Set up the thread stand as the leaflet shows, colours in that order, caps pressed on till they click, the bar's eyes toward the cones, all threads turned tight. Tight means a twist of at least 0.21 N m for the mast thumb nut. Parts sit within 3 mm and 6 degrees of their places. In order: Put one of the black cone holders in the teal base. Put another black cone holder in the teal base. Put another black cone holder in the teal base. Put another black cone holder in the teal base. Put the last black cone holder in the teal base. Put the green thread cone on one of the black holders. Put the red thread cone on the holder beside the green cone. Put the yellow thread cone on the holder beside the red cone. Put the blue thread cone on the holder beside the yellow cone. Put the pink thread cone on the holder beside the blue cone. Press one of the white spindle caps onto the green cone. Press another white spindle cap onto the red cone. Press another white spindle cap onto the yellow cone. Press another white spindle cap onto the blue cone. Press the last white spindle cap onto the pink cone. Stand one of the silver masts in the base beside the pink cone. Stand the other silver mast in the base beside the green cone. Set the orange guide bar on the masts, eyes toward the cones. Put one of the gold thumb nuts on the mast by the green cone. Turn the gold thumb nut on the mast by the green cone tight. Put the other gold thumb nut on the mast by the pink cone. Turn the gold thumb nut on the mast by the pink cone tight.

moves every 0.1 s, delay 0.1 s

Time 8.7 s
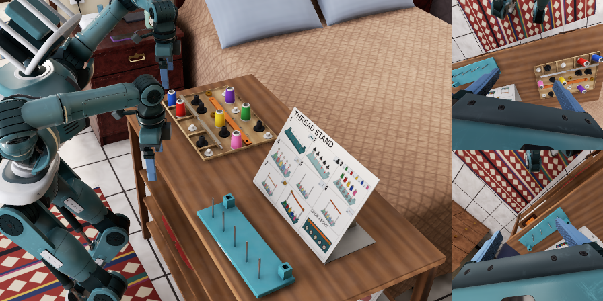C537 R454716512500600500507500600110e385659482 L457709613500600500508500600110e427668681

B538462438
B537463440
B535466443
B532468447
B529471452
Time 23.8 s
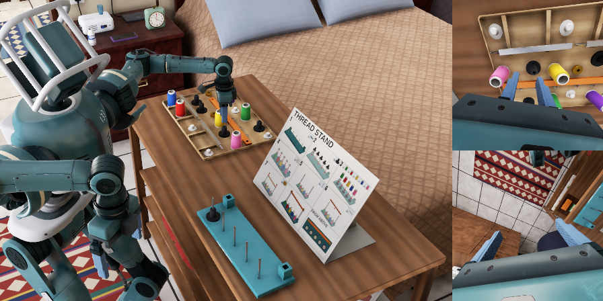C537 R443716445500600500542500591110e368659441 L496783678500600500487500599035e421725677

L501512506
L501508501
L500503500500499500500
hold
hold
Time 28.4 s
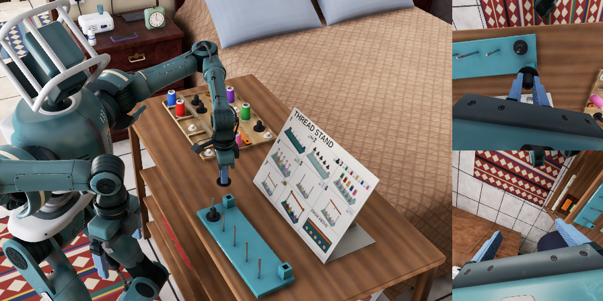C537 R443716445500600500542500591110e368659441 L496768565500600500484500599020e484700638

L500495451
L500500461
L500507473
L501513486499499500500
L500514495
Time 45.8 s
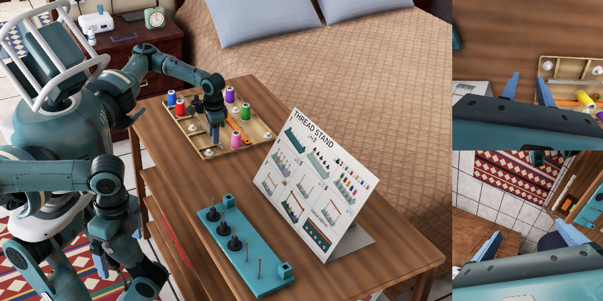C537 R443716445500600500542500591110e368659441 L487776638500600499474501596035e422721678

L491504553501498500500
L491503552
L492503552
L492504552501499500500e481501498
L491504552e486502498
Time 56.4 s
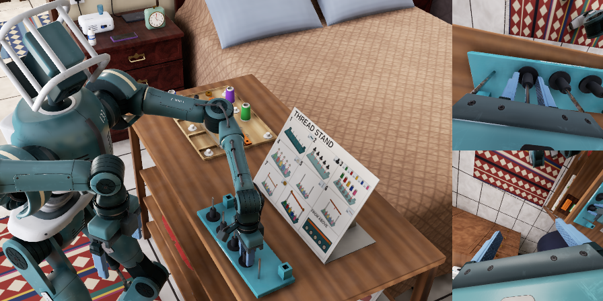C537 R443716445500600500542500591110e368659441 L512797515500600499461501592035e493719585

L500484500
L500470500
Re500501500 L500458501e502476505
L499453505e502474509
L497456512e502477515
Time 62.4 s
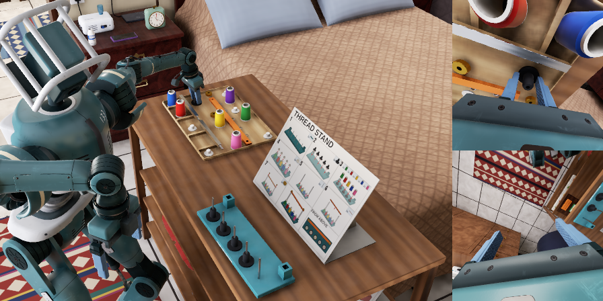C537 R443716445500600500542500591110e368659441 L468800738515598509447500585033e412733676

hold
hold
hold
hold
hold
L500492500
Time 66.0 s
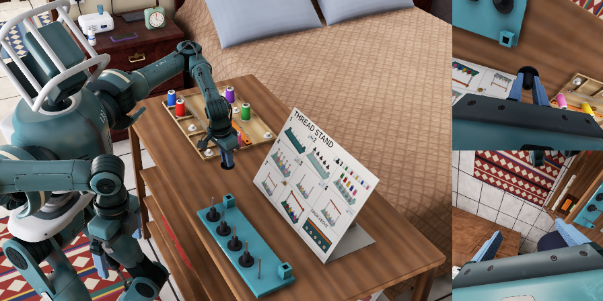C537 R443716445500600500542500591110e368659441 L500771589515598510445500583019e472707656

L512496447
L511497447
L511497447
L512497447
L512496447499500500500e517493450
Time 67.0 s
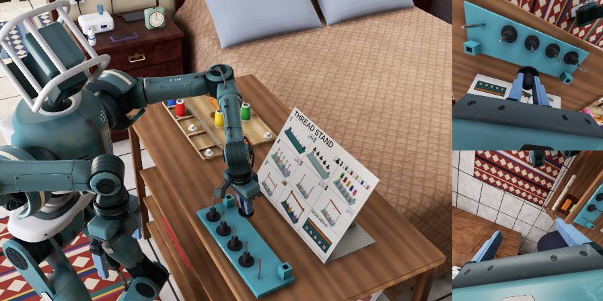C537 R443716445500600500542500591110e368659441 L513767530514599510443499582019e494702599

L512497448500499500500e493501446
L512497449
L512497451
L509503462
L507508474
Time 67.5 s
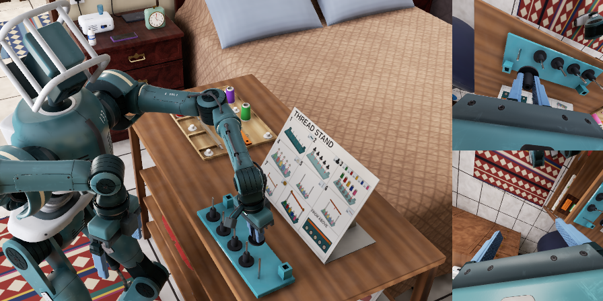C537 R443716445500600500542500591110e368659441 L519767504513599510443499582019e487706569

L505513487
L502515495
L501510499
hold
hold
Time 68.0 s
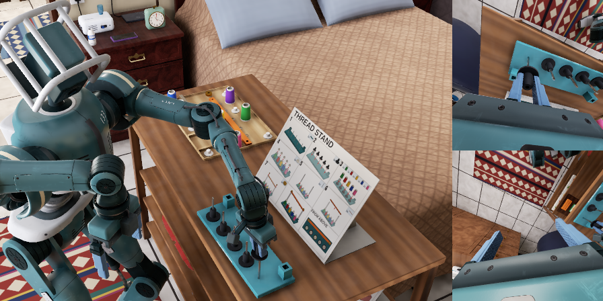C537 R443716445500600500542500591110e368659441 L520772500514599510443500582019e485710564

hold
hold
L501505501500500499500
L501510501499500499500
L500511500
L500511500
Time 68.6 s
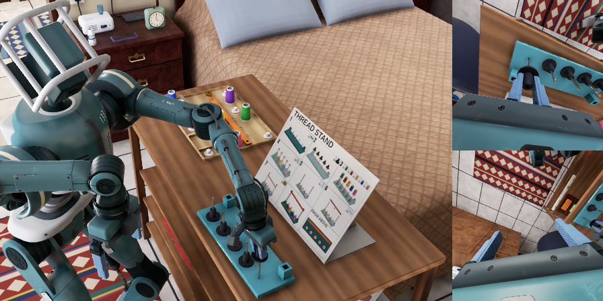C537 R443716445500600500542500591110e368659441 L520776500514599509443501582019e486711565

L500515500
L500520500
L500526500
L500530500e497514495
L500529500e496513494
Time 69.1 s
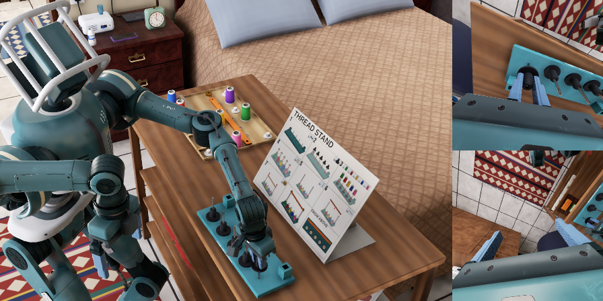C537 R443716445500600500542500591110e368660441 L520787500514599509443501582019e485718563

L500525500
L500519500
L500512500
L500505500
hold
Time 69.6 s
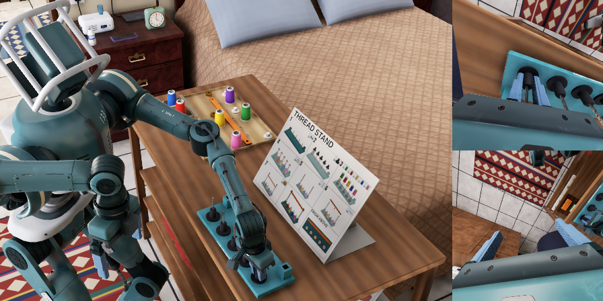C537 R443716445500600500542500591110e368659441 L520796500514599509443501582019e483723561

L499500500
hold
L500500500500500500516
hold
hold
hold
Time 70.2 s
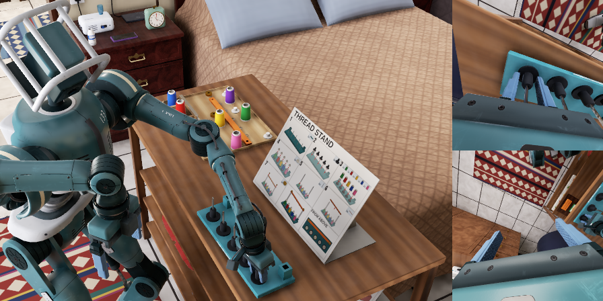C537 R443716445500600500542500591110e368659441 L520796500514599509443501582035e483723561

L500499500
L500493500
L500484500
L500471500
L500460501
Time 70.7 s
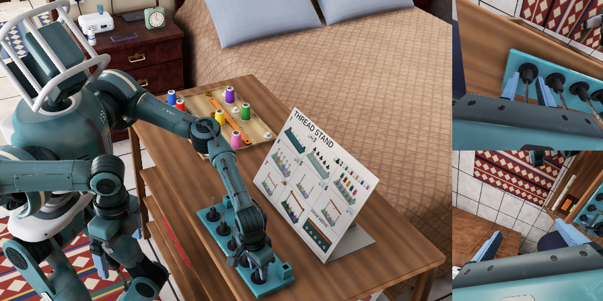C537 R443716445500600500542500591110e368659441 L520789500515599509443501582035e484719563

Re501500500 L500454505e506472510
L500455511501500500519e507470515
L500466523
L499478535
L500489545
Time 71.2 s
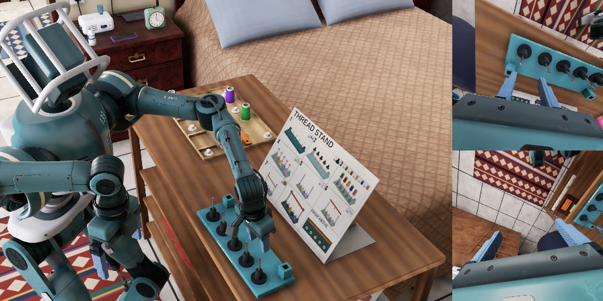C537 R443716445500600500542500591110e368660441 L520768512515598509443501582054e490705576

L499498551
L499503553500501501500e509495553
L499503553e504494553
L499502553
L498503553
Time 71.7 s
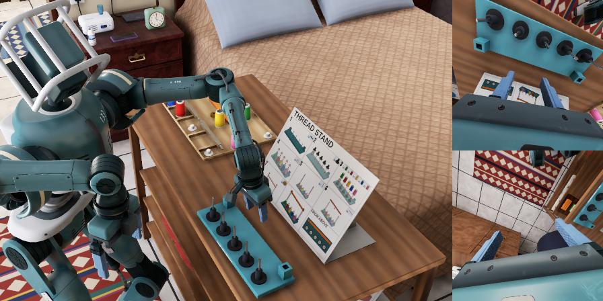C537 R443716445500600500542500591110e368659441 L519769539515599509444501583054e494702606

L499503553
L499502553
L499502553e486501547
L499502553501501500500e482500547
L498502553e479502545
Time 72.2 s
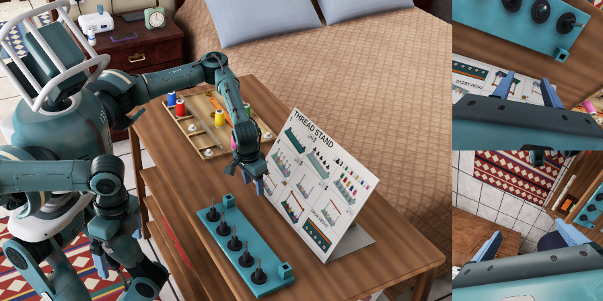C537 R443716445500600500542500591110e368659441 L519770568515598509444501583054e487703634

L498502553
L499502553
L499502553
L498502553500501501500
L499502553
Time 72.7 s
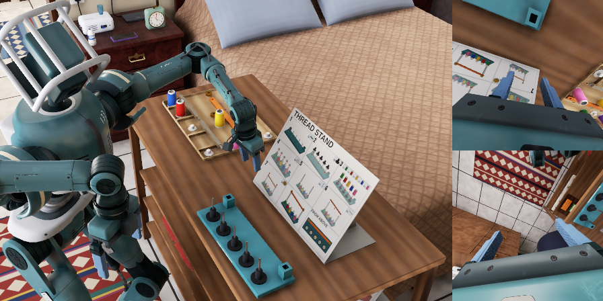C537 R443716445500600500542500591110e368659441 L518771601514599509445501584054e471708657

L499502553
L498502553501500500500
L498502553
L499502553
L499502553
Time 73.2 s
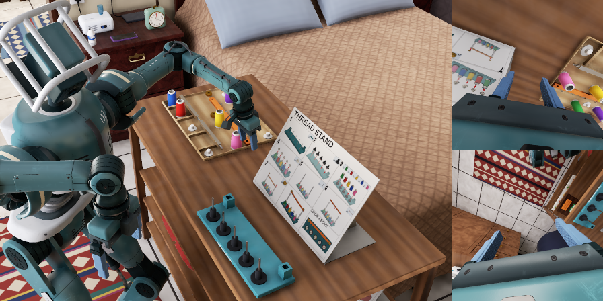C537 R443716445500600500542500591110e368659441 L517772627515599509446501584054e451714670

L499502553
L499502552501501500500e473512509
L498502553e477512507
L498502552
L498502553
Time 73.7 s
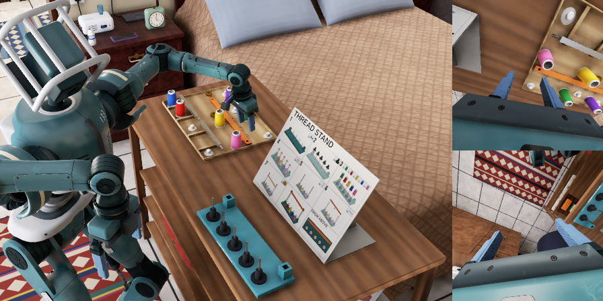C537 R443716445500600500542500591110e368659441 L516774659515598509446500584054e437719676

L499502553
L499502553500501500500
L498502553
L499502552e499503500
L499502551e502504499
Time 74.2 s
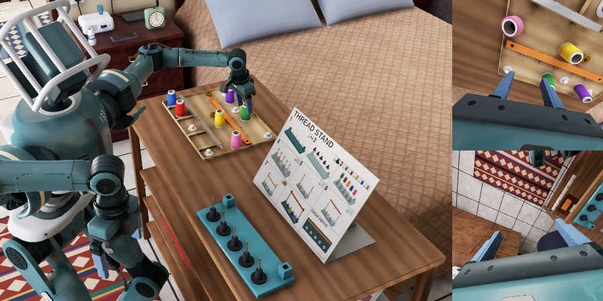C537 R443716445500600500542500591110e368659441 L516775686515599509447501585054e432720677

L499502549
L499504540
L500506529501501500500
L501509518
L502511508
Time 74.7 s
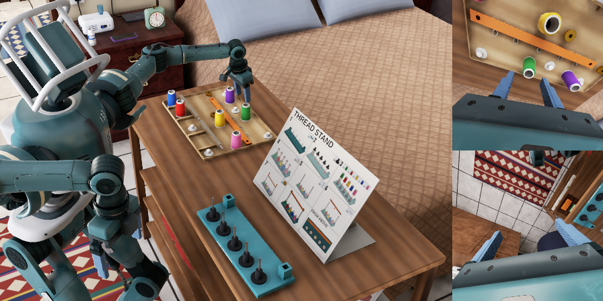C537 R443716445500600500542500591110e368659441 L516778706515598509448500585054e436720676

L501508502
L500503500
hold
hold
hold
L502508501
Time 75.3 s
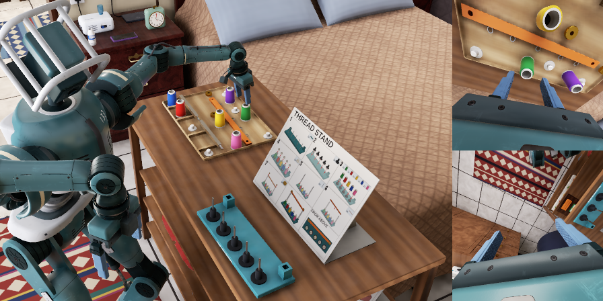C537 R443716445500600500542500591110e368659441 L516780706515598509448500585054e437720676

L504517502
L505524502
L505527502500500499500
L504522502
L502514501
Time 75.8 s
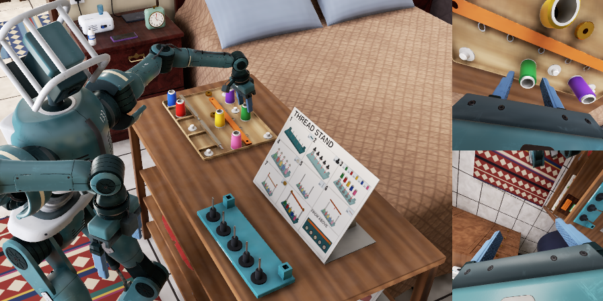C537 R443716445500600500542500591110e368659441 L518792707516598509448500585054e442719674

L501506500
L500502501
hold
L500500500500500500477
hold
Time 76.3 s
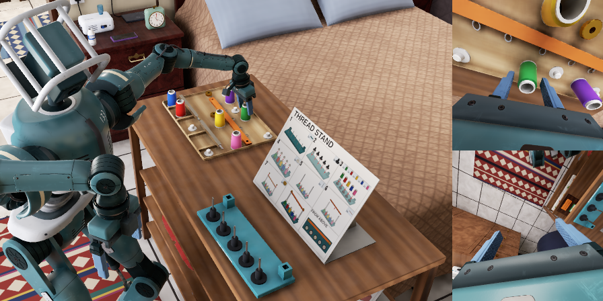C537 R443716445500600500542500591110e368659441 L518793707516598509448500585054e443718674

hold
hold
hold
hold
L500500500500500500495
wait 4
L500492500
L500482499
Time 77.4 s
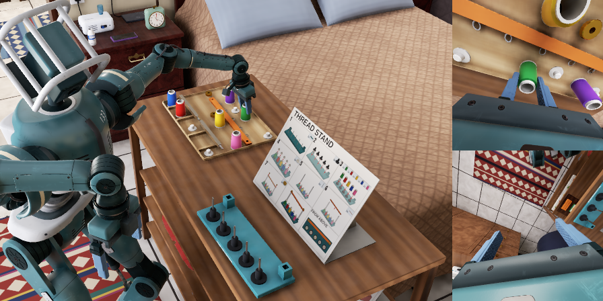C537 R443716445500600500542500591110e368659441 L519792708516598509448500585035e443718674

L499470496
L498461492
L496462480
L494469468500499500500
L491480457e482507504
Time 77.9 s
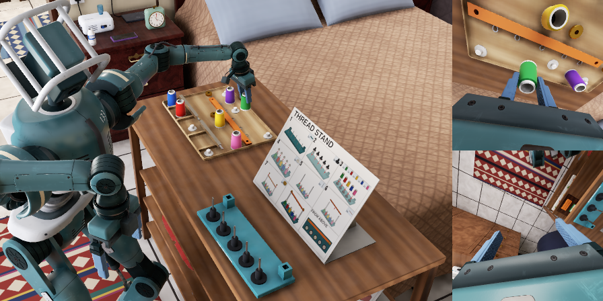C537 R443716445500600500542500591110e368659441 L517775701516598509448500585035e434719676

L490490449
L489495446
L488496446499499501500
L489495445e497503500
L489496445
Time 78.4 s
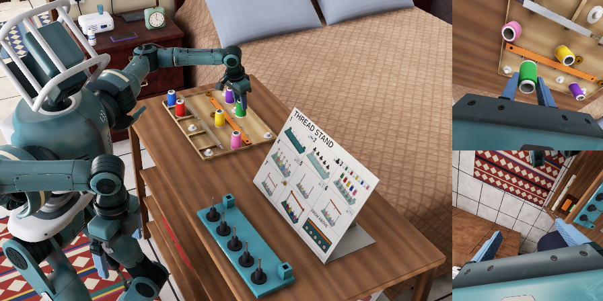C537 R443716445500600500542500591110e368659441 L511770673516598510446500584035e428721677

L489496445
L489496445
L489496445
L489496445499499501500e518498497
L488495445
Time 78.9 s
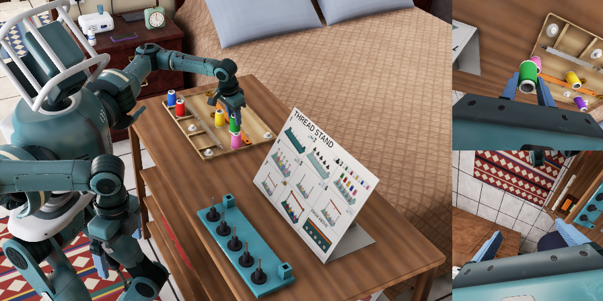C537 R443716445500600500542500591110e368659441 L505767643515598510446500584035e433719676

L489494446
L489495446500500500500
L489495446
L489495446
L489495446499499501500
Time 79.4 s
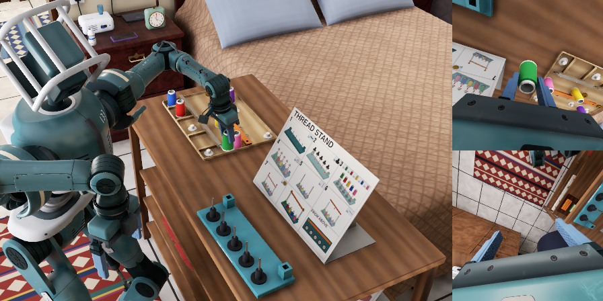C537 R443716445500600500542500591110e368659441 L498764613515598511445499584035e452713670

L489495446
L489495446
L488495446e543481460
L489494447e540481455
L490494448499499500500e535483453
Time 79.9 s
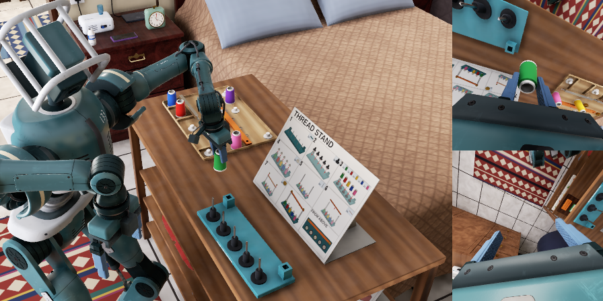C537 R443716445500600500542500591110e368659441 L492761584514598511444499583035e476704650

L489496450499499500500e530486451
L491501460e522492458
L494507472e514498471
L497512485
L499514495
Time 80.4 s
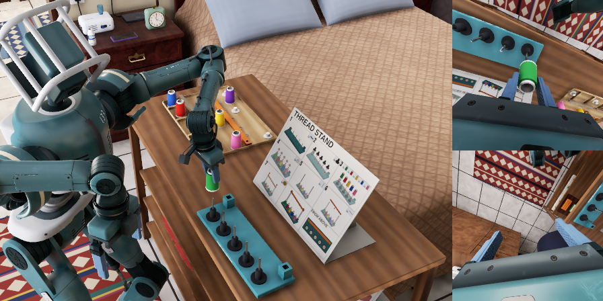C537 R443716445500600500542500591110e368659441 L487762562514598510444499583035e488700631

L500510499
hold
hold
hold
hold
L501510501
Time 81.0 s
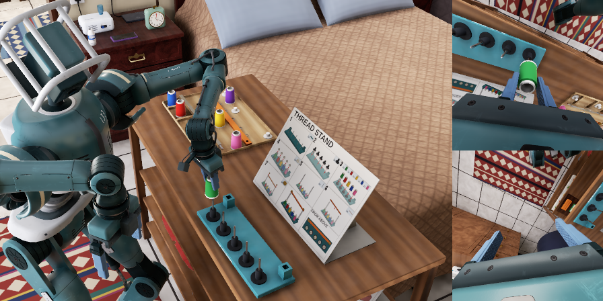C537 R443716445500600500542500591110e368659441 L487765561514599510444500583035e488702630

L501521501501500499500
L501529501
L500530500
L499525501
L500518500e501506498
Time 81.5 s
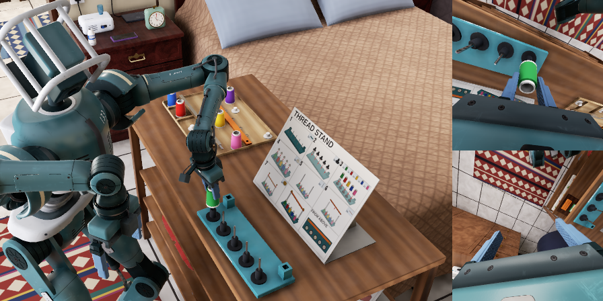C537 R443716445500600500542500591110e368659441 L487778562515598511444499583035e489708629

Re500500500 L500516500e501504498
L500515500e501507498
Re500497500 L500515500e501506498
L500514500
L500507500
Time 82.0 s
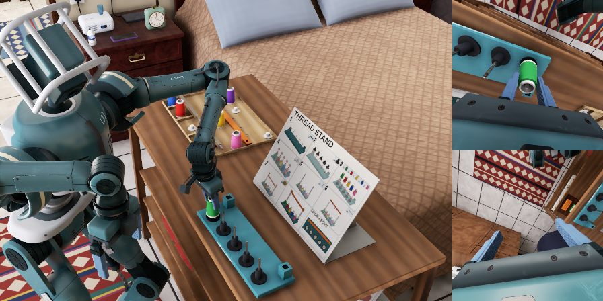C537 R443716445500600500542500591110e368659441 L487787562515598511444499583035e490711627

L499503500
hold
hold
L500500500500500500519
hold
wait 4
